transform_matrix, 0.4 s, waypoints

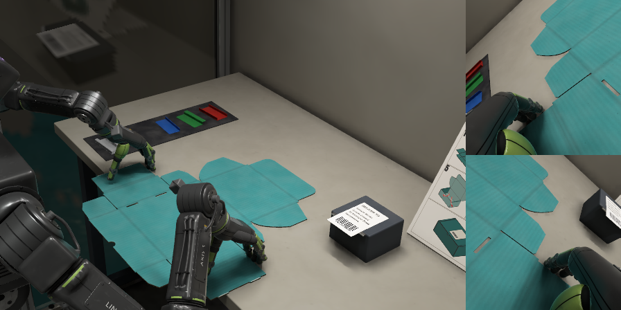R 449 -225 19, -8 1 -100, 100 1 -8, 96, tips 15 -12 123, 21 106 124, 5 106 125, -13 107 122, -28 104 102. L 450 222 19, -8 0 -100, -100 0 8, 96, tips 15 12 123, 21 -106 124, 4 -103 126, -13 -107 122, -28 -104 102. Base. Camera -212 -1171 960, 50 71 -50, 82 -57 1
right matrix: -0.012 0.997 -0.080 0.449 1.000 0.013 0.007 -0.225 0.008 -0.080 -0.997 0.019; gripper: 0.096; thumb: 0.015 -0.012 0.123; index: 0.021 0.106 0.124; middle: 0.005 0.106 0.125; ring: -0.013 0.107 0.122; little: -0.028 0.104 0.102
left matrix: -0.005 -0.997 -0.082 0.450 -1.000 0.005 0.003 0.222 -0.003 0.082 -0.997 0.019; gripper: 0.096; thumb: 0.015 0.012 0.123; index: 0.021 -0.106 0.124; middle: 0.004 -0.103 0.126; ring: -0.013 -0.107 0.122; little: -0.028 -0.104 0.102
base: 0.000 0.000 0.000

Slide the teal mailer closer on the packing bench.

right matrix: -0.015 0.988 -0.151 0.440 1.000 0.015 0.002 -0.228 0.004 -0.151 -0.988 0.021; gripper: 0.094; middle: 0.003 0.089 0.128
left matrix: 0.000 -0.991 -0.133 0.441 -1.000 0.000 -0.006 0.217 0.006 0.133 -0.991 0.024; middle: 0.004 -0.094 0.128
